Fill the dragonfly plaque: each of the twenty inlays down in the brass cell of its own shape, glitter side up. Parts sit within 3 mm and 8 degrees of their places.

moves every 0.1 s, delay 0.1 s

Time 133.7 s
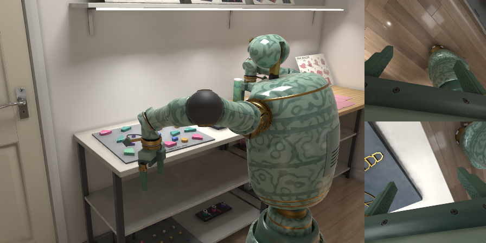C519 R592624681500600500538500407110e661589674 L470641505501600500539500592110e508558449

B508503464
B510504456
R500500500 B511504449
B512504442
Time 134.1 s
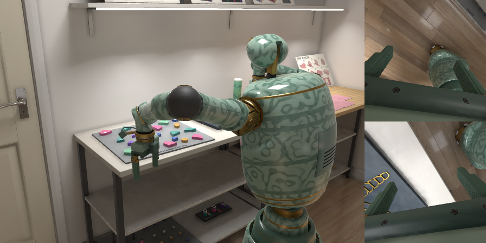C519 R603624683500600500528500404110e669589670 L464641521501600500549500587110e498558459

L501500500500500501500 B514504437
L500500500 B515505432
B516506427
B517506423
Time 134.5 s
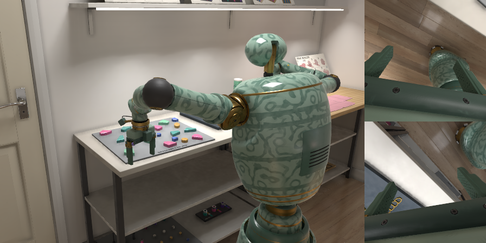C519 R628624683500600500506500400110e692589654 L456641557500600500567500574110e474558492

B518505420
B518505418
B518506417
B518506417
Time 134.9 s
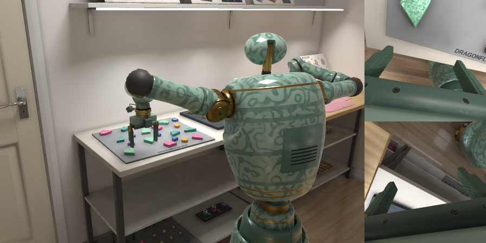C519 R655624678500600500481500402110e709589634 L457641597500600500583500556110e459558529

B518506417
B518505419
B517505422
B516505425
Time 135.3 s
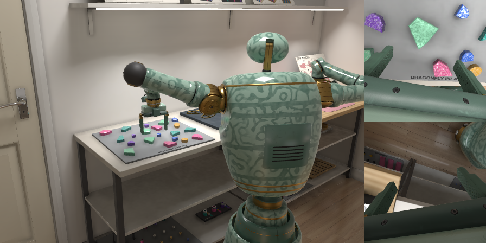C519 R680624665500600500458500409110e722589610 L468641635500600500594500534110e453558569

B515505428
B515505433
B514505439
B512504446
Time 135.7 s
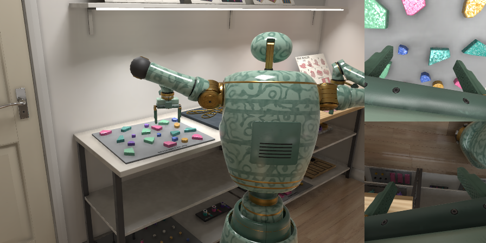C519 R696624652500600500442500418110e726589593 L482641661500600500599500516110e455558595

B510504452
B508503459
B507503467
B506502476
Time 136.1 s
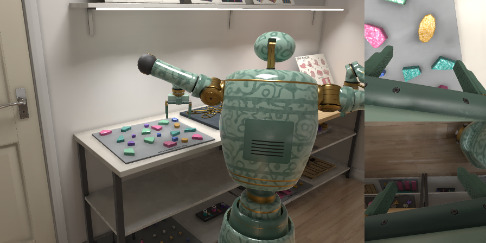C519 R706624641500600500431500427110e728589576 L495641678500600500600500502110e460558619

B504501484
B501500492
hold
hold
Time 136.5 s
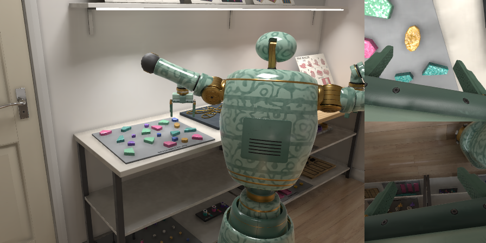C519 R709624637500600500428500430110e728589570 L500641683500600500600500498110e463558627

hold
hold
hold
L486513506500499500460
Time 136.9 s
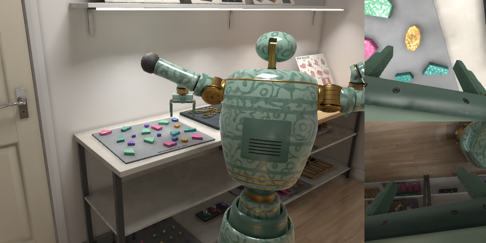C519 R709624637500600500429500430110e728589570 L500641683500600500600500498110e463558627

L474524511500499500460
L480519508500500500460
L493506503500500500469
hold
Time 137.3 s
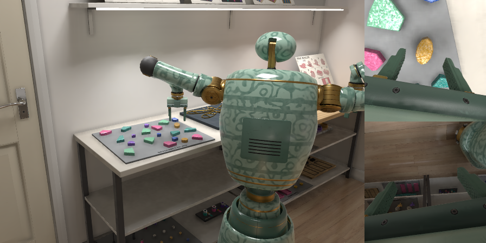C519 R709624637500600500429500430110e728589570 L493648687500600500600500499047e462562629

hold
hold
L498510499
L498518499
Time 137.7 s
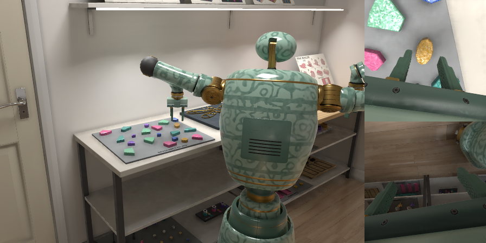C519 R709624637500600500429500430110e728589570 L492649687500600500600500499047e461563629

L499518500
L500511500
L500505499
hold
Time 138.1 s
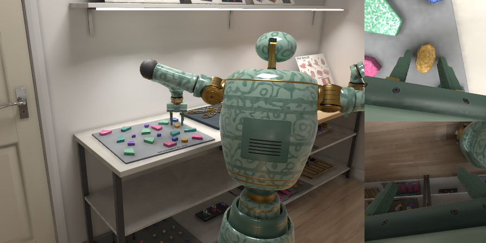C519 R709624637500600500429500430110e728589570 L492655687500600500600500499047e461566630

hold
hold
L499499500500500500481
hold
hold
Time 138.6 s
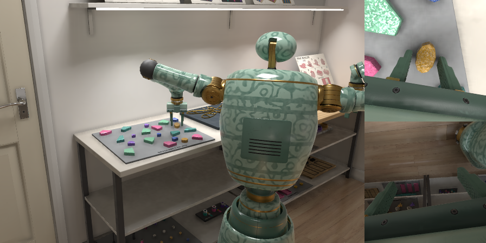C519 R709624637500600500429500430110e728589570 L492655687500600500600500499033e461566630

hold
L500496500
L500490500
L502483502500499500500
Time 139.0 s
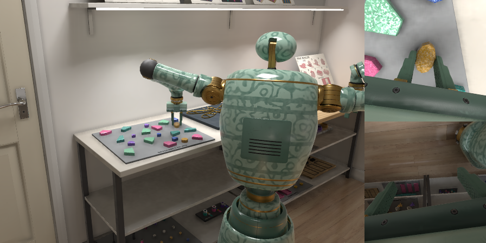C519 R709624637500600500429500430110e728589570 L492653687500600500600500499032e461565630

L506477505500497500500
L512477512500495500500
L520482520500494500500e498520515
L523489523500493500500e497538522
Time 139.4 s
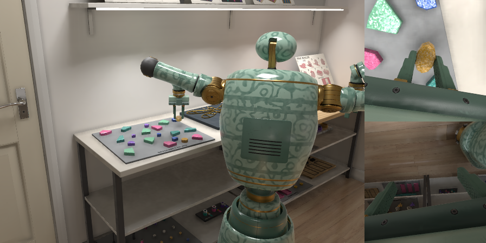C519 R709624637500600500429500430110e728589570 L497644692500600500600500506032e461567633

L521495520500494500500e497558522
L515498517500495500500e501584518
L512499516501495500500e509581518
L514499518501496500500e516556522
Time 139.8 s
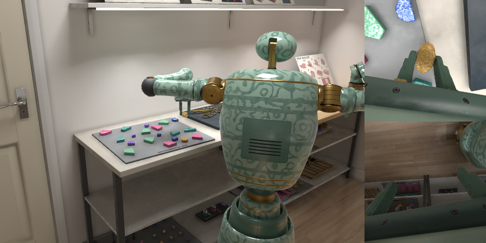C519 R709624637500600500429500430110e728589570 L504642699501600499599500513032e461588639

L523500524501494500500e524538532
L532499533500492500500e532529542
L537499539500491500500e536518546
L538500540501491501500e536507543
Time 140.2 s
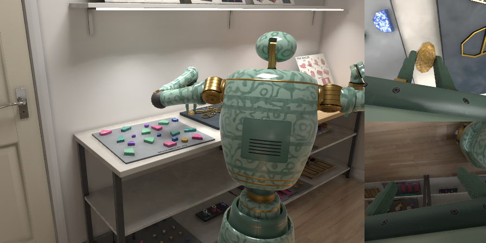C519 R709624637500600500429500430110e728589570 L517642713501600499597500525032e475609658

L538499540501490501500
L537499539501490500500
L537500539501490499500
L537501539501490499500
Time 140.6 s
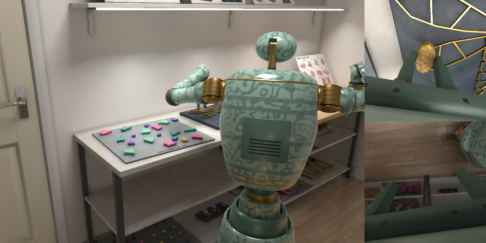C519 R709624637500600500429500430110e728589570 L534642730500600499592500538032e493610674

L538501540501490500500
L537501540502490500500
L534502536502490500500
L529504531501489500500
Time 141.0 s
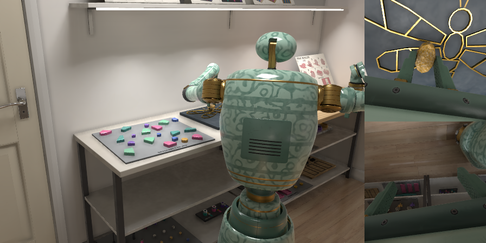C519 R709624637500600500429500430110e728589570 L550643746500600499586500552032e517607685

L521505523501491500500
L513505515502494500500
L505505508502496500500
hold
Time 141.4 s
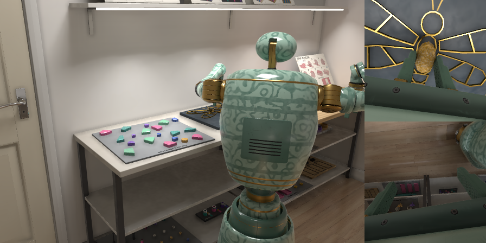C519 R709624637500600500429500430110e728589570 L557644753500600500580500560032e529603687

L499502500
hold
hold
hold
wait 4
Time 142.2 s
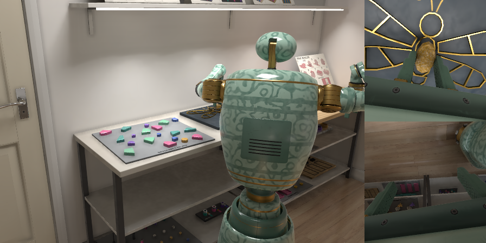C519 R709624637500600500429500430110e728589570 L556645753500600500580500561032e529604687

L499504499
L499509499
L499511499
L500511499
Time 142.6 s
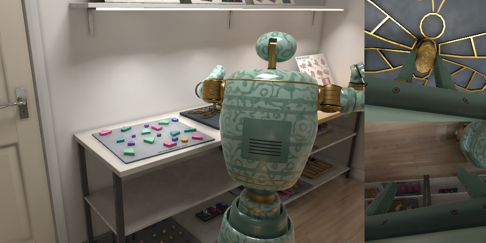C519 R709624637500600500429500430110e728589570 L556648753500600500580500561032e528605687

L500509499
L500506499
hold
hold
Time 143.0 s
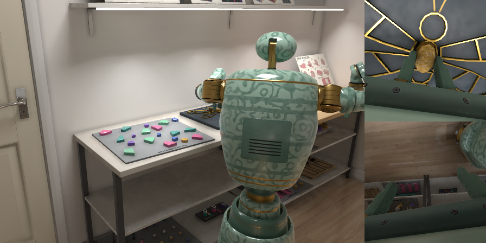C519 R709624637500600500429500430110e728589570 L556651753500600501580500561032e528607686

L500500500500500500520
hold
hold
hold
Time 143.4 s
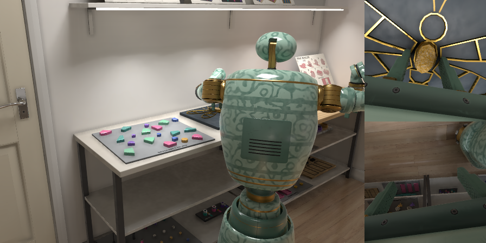C519 R709624637500600500429500430110e728589570 L556652753500600500580500561052e528607686

L499497499
L499491499
L499485499500501500500
L496485497500504500500
L490489493500507500500
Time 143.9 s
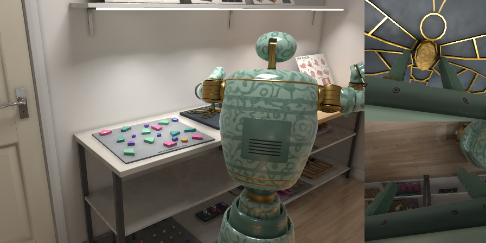C519 R709624637500600500429500430110e728589570 L556648753500600501580500560052e528605687

L480493487500512500500
L471495482499517500500
L463496476499522500500
L457497472500527500500
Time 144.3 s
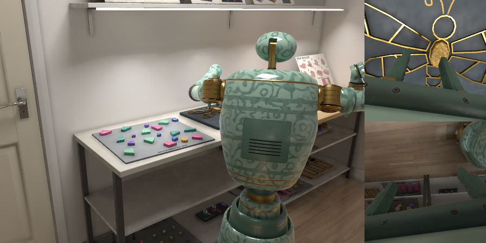C519 R709624637500600500429500430110e728589570 L546645747500600500591500542052e512609683

L454499470500530500500
L453499470499531500500
L453499470499532500500e455498472
L454500470499532500500e457496470
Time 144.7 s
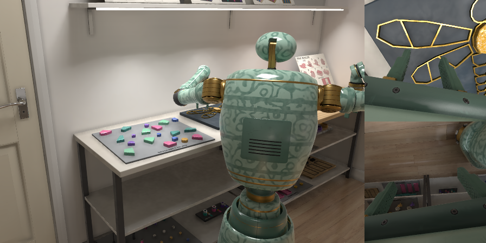C519 R709624637500600500429500430110e728589570 L527644735500600501600500499052e491611672

L454500470499532500500
L454500471499532500500
L454500471499532501500
L455502471499531501500e471495464
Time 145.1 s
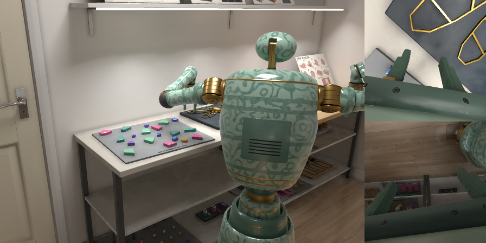C519 R709624637500600500429500430110e728589570 L507644723500600501588500453052e475610657

L459504474499528500500e476496466
L466505478499524500500e482496471
L476506485500518501500
L485506490500512501500
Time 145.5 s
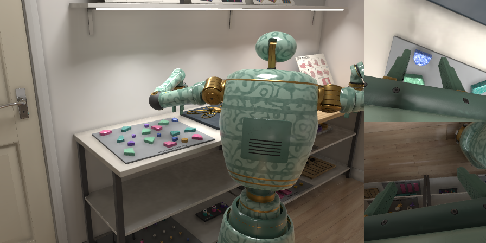C519 R709624637500600500429500430110e728589570 L492646713501600500566500425052e468608647

L493505495499506500500
L498503499
L500502500500500500500
hold
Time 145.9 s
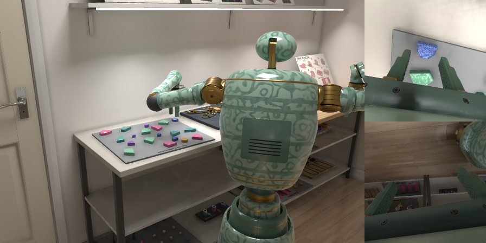C519 R709624637500600500429500430110e728589570 L488648711500600500557500418052e466609644

hold
hold
L501508499500499500500
L502516499
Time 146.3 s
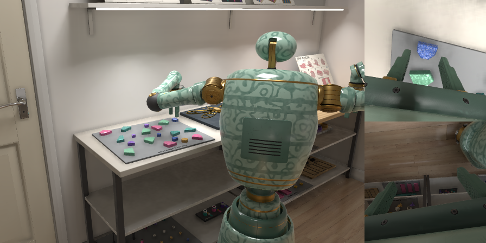C519 R709624637500600500429500430110e728589570 L488649711500600500557500418052e466609643

L501516499
L500510500
L500504500
L500501500
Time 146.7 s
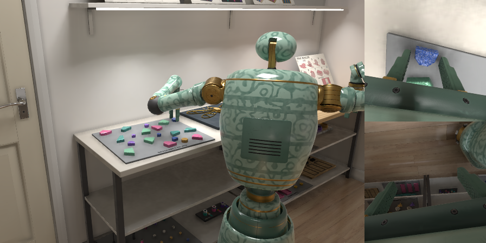C519 R709624637500600500429500430110e728589570 L488655711500600500558500418052e467613643

hold
hold
L500499499500500500482
hold
hold
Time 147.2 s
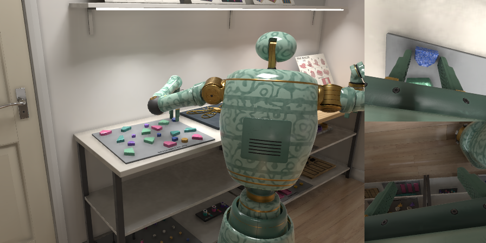C519 R709624637500600500429500430110e728589570 L489655711500600500558500418037e467613643

L500500500
L500499500
L500493500500500500496
L501486500500499500500
L505479502500497500500
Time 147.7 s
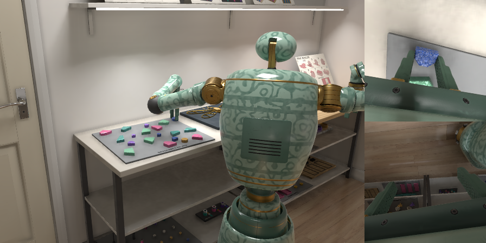C519 R709624637500600500429500430110e728589570 L489652711500600500558500419037e467611643

L511476504500493500500
L521479509500487500500
L531484513500483500500
L540489518500478499500
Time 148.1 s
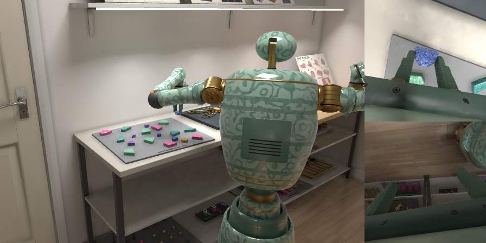C519 R709624637500600500429500430110e728589570 L495644714499600500569500428037e468606647

L547494521500473499500
L551497522501470500500e530507535
L551499522501469500500e532506533
L550500522501469499500e533502531
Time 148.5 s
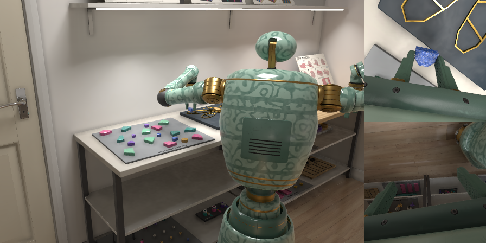C519 R709624637500600500429500430110e728589570 L519642724500600500594500466037e482609665

L550499522501469499500e535498530
L550499521501468500500e537497529
L551500522500468500500e540496527
L551501522500468499500e543496524
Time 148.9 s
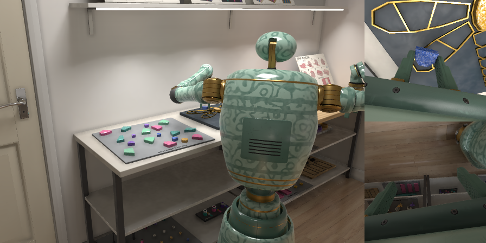C519 R709624637500600500429500430110e728589570 L538642732499600500600501506037e494608675

L549502521501469499500
L544503519501472499500
L537505516501475499500
L526506511501481500500
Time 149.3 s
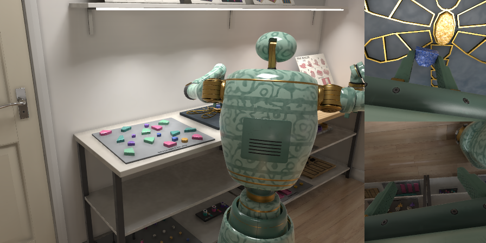C519 R709624637500600500429500430110e728589570 L560643741500600499586501551037e517604685

L515507507501488500500
L507505503501494499500
L502504500
hold
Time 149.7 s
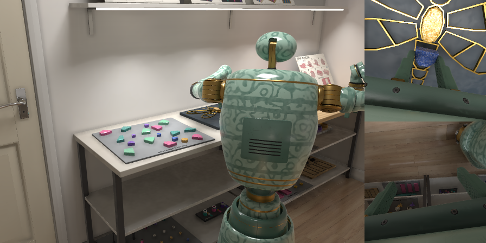C519 R709624637500600500429500430110e728589570 L564645743500600500579500561037e521605686

hold
hold
L499504500
L499509500
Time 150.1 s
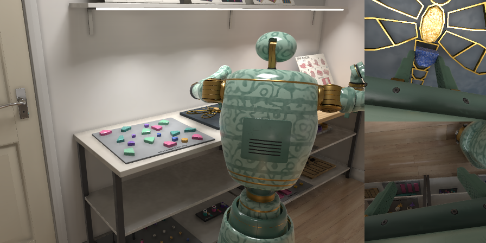C519 R709624637500600500429500430110e728589570 L564646743500600500579500561037e521605686

L499511500
L500510500
L500508500
L500505499
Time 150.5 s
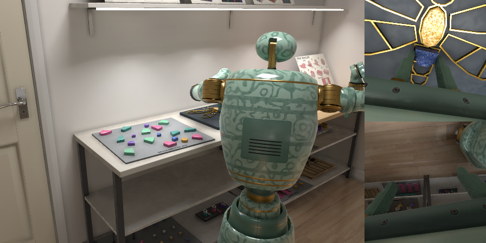C519 R709624637500600500429500430110e728589570 L564651743500600500579500561037e521608685

hold
hold
hold
L499500500500500500521
hold
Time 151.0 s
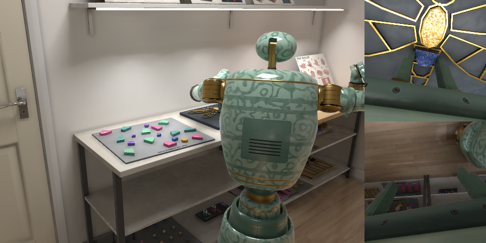C519 R709624637500600500429500430110e728589570 L564651743500600500579500561039e521608685

hold
hold
L500495499
L500488499
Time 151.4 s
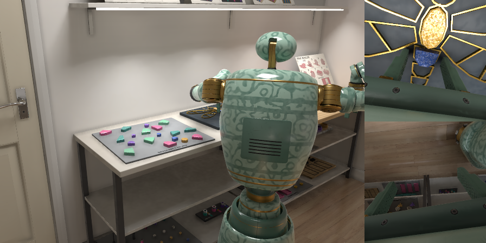C519 R709624637500600500429500430110e728589570 L564651743500600500579500561058e521608685

L498484498
L493487496500502500500
L484491492499505500500
L474494487499507500500
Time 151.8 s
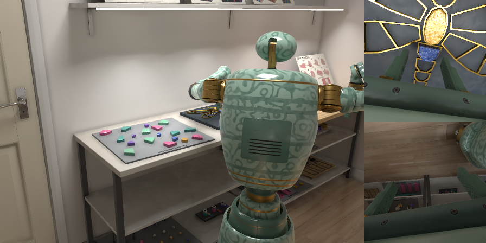C519 R709624637500600500429500430110e728589570 L561646741500600500582500558058e517605685

L465496481500508500500
L457497477500510500500e455505481
L452498475500510500500e454504477
L451499474500510500500e454501474
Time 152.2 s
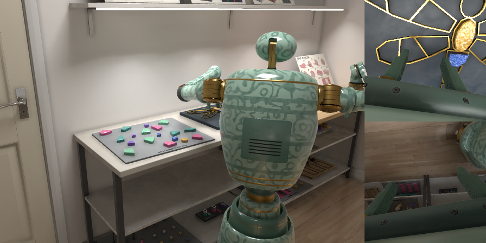C519 R709624637500600500429500430110e728589570 L543644733500600501589500546058e498607677

L452499474499510500500e457499472
L452499474499510500500
L451500474499510500500
L451500474499510500500
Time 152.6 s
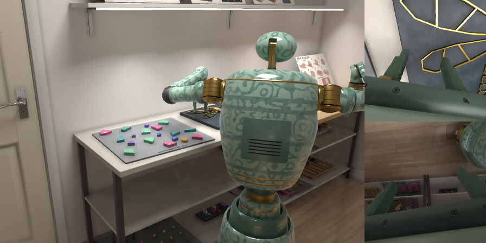C519 R709624637500600500429500430110e728589570 L522644722500600500595499532058e480606664

L451499474499510501500
L451499474500510501500
L451499474500510500500
L451499474499510500500
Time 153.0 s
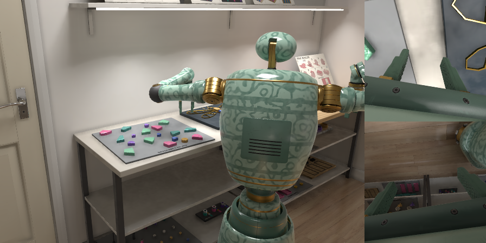C519 R709624637500600500429500430110e728589570 L501645711500600501598500518058e466597648

L452499475499510500500
L453499475500510500500
L452499475500511500500
L452499474500511500500
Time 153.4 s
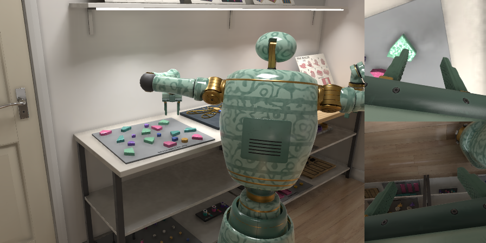C519 R709624637500600500429500430110e728589570 L483645702500600500600500505058e460582636

L452499474500510500500
L452499475500510500500
L451499475500510500500
L451499474499510501500
